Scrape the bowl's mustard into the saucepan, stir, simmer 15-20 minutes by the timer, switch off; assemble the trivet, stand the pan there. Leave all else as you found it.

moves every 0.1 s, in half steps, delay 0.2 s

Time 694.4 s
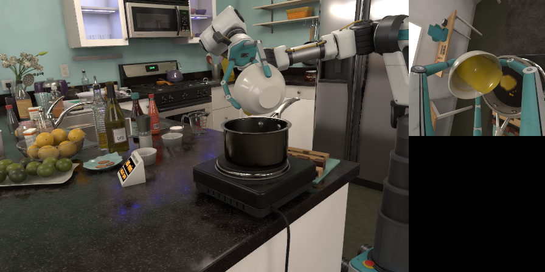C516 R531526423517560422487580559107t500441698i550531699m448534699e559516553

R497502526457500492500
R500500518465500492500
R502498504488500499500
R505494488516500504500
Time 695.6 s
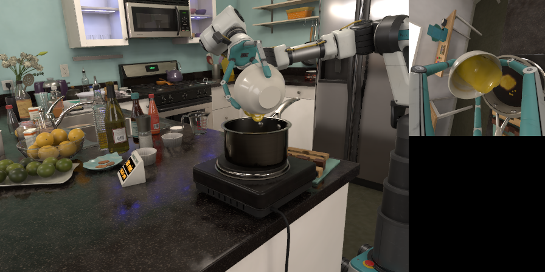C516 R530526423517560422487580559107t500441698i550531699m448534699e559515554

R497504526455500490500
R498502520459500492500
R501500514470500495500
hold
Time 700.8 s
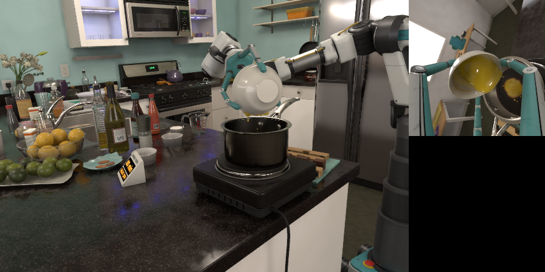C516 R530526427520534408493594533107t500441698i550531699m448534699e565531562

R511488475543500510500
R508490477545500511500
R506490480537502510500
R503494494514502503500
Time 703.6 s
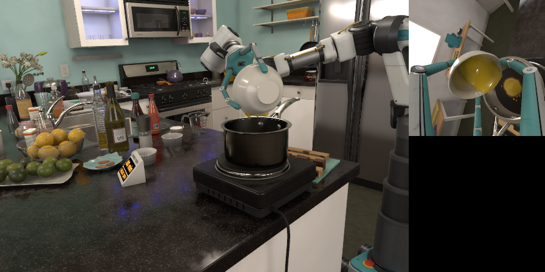C516 R530526424519550415489587548107t500441698i550531699m448534699e560518557

R501498508484500496500
R498502520465500492500
R497502526455500490500
R497504526455500490500
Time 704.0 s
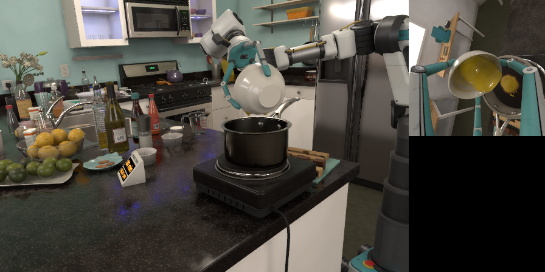C516 R530526424518554418488584552107t500441698i550531699m448534699e560519558

R500504522459500492500
R501502514470500495500
R501498506
hold
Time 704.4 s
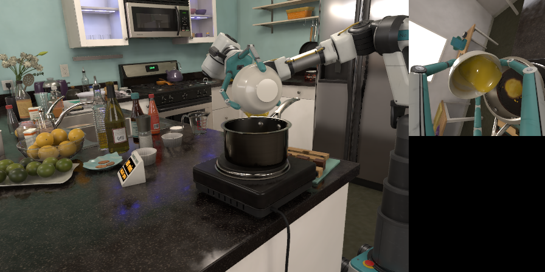C516 R530526427521532407493595531107t500441698i550531699m448534699e565532564

hold
hold
hold
hold
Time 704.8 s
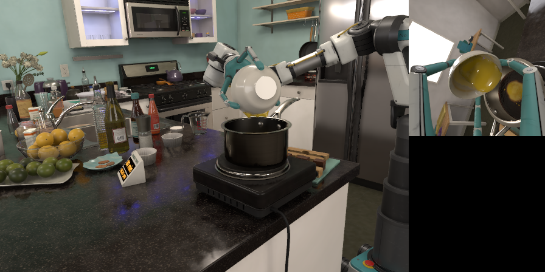C516 R529526428521527406494596526107t500441698i550531699m448534699e566534564

hold
hold
hold
hold
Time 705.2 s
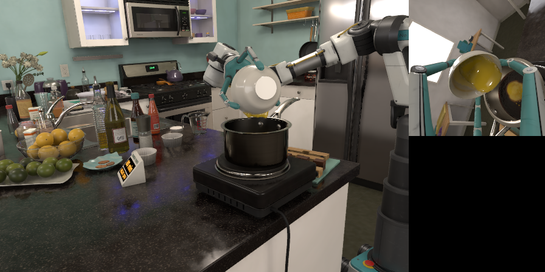C516 R529526428521527406494596526107t500441698i550531699m448534699e566534564

hold
hold
hold
hold
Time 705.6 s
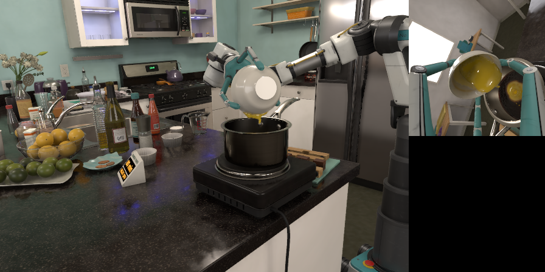C516 R529526428521527406494596526107t500441698i550531699m448534699e566534564

hold
hold
hold
hold
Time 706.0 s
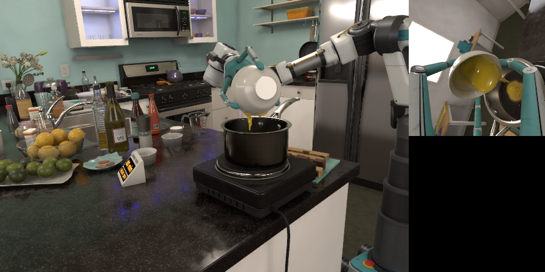C516 R529526428521527406494596526107t500441698i550531699m448534699e566534564

hold
hold
hold
hold
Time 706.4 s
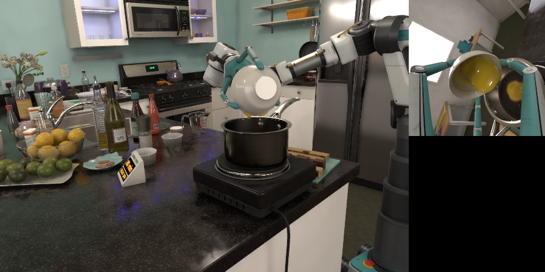C516 R529526428521527406494596526107t500441698i550531699m448534699e566534564

hold
hold
hold
hold
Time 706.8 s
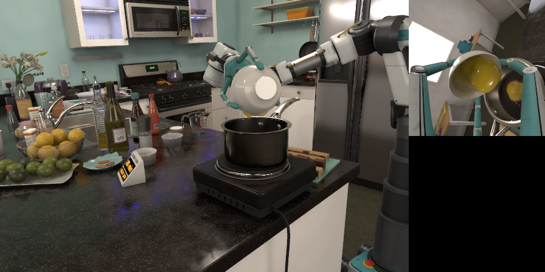C516 R529526428521527406494596526107t500441698i550531699m448534699e566534564

R507494493512500501500
R507492487524500504500
R508490481535500508500
R508490481539500510500
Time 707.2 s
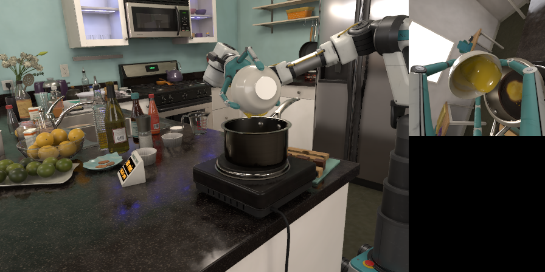C516 R530526428521530407494595529107t500441698i550531699m448534699e565531563

R505492490523502506500
R502496502500502500500
R501500512476500496500
R500502518463500492500
